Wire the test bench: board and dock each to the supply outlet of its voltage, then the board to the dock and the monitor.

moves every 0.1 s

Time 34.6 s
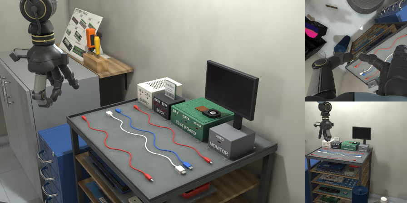C524 R425608488500600500517500599013t500481658i530617664m500517660r470620661e367439490

R505500515500496500500r500503497e505500504 B500500481
R506500516500497500500r500502498e506499506 B500500481
R507500518500497500500i500506495e506500507 B500500481
R507499518500496500500r500504496e506500507 B500500480
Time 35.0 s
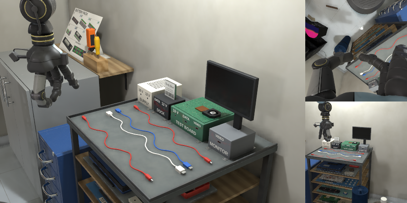C524 R424608488500600499517501599013t500481658i530616665m500517660r470622659e367439489

R506499517501496500500e505500507 B500500480
R506500517501496500500i500505496e506500507 B500500479
R507500518500496499500i500505496r500504496e506500507 B500500479
R507500519500496499500i500505496 B500500479
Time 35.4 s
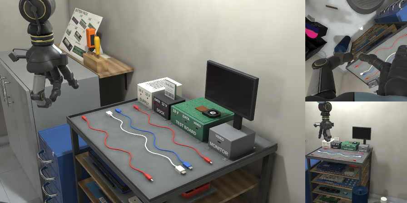C524 R424608487500600500517500599013t500481658i530620661m500517660r470622660e366438488

R507500519500496500500i500504496 B500500479
R506500519500495500500 B500500478
R507500519500495500500 B500500477
R507500520500496500500 B500500477
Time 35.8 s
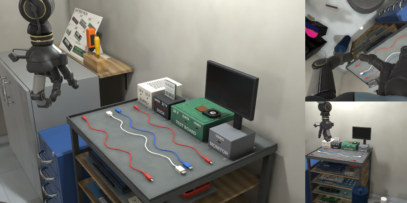C524 R424608487500600500517500599013t500481658i530624658m500517660r470622660e366438487

R507500520500496500500 B500500477
R507500521500495500500 B500500477
R507500521501495500500 B500500477
R508500521501495500500 B500500477
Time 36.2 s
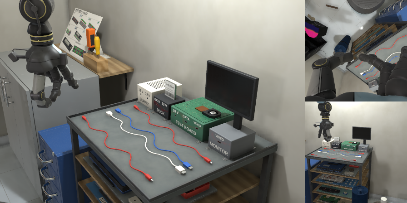C524 R424608487500600500517500599013t500481658i530624657m500517660r470622660e366438486

R508500521500496500500 B500500476
R508500521500496500500 B500500476
R507500521500495500500 B500500476
R507500521500495500500 B500500475
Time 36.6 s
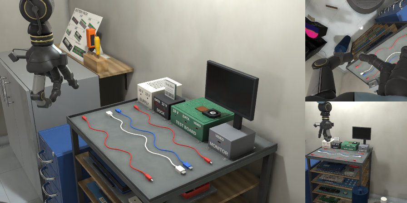C524 R424608487500600500517500599013t500481658i530624657m500517660r470622660e366439484

R508500522500495500500 B500500475
R509500523500495500500 B500500475
R508500522500495500500 B500500475
R508500522501495500500 B500500475
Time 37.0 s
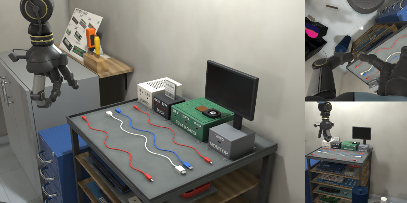C524 R424608487500600499517501598013t500481658i530624657m500517660r470622660e366439483

R508500523501495500500 B500500475
R508500522500495500500 B500500475
R509500523500495500500 B500500475
R509499523500495500500 B500500475
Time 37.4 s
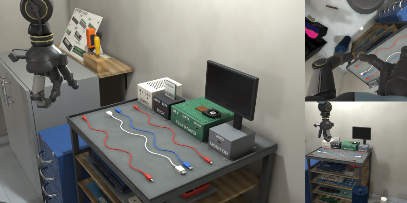C524 R424608487500600500517500598013t500481658i530624657m500517660r470622660e366439482

R508499522500495500500 B500500474
R508500523500495500500 B500500474
R508500523501495500500 B500500474
R508500523501495500500 B500500474
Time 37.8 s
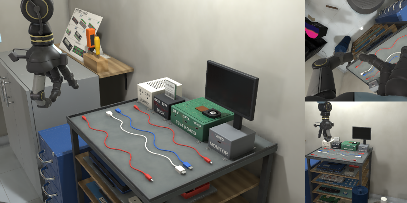C524 R424608487500600500517500598013t500481658i530624657m500517660r470622660e366439480

R508500522500495500500 B500500474
R508500524500494500500 B500500474
R509500524500494500500 B500500474
R509500523500495500500 B500500475
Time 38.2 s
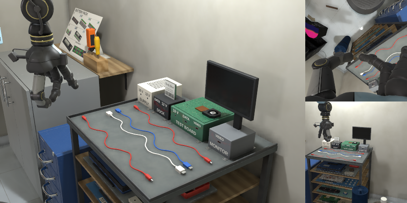C524 R424608487500600500517500599013t500481658i530624657m500517660r470622660e366439479

R509500523500495499500 B500500475
R508500524500495499500 B500500474
R508499523500495500500 B500500474
R508499522501495500500 B500500474
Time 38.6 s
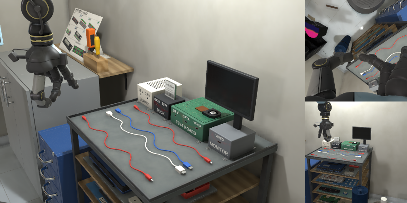C524 R424608487500600499517501599013t500481658i530624657m500517660r470622660e365439478

R508500523501495500500 B500500475
R508500523500495500500 B500500475
R509500523500495500500 B500500475
R509500523500495500500 B500500475
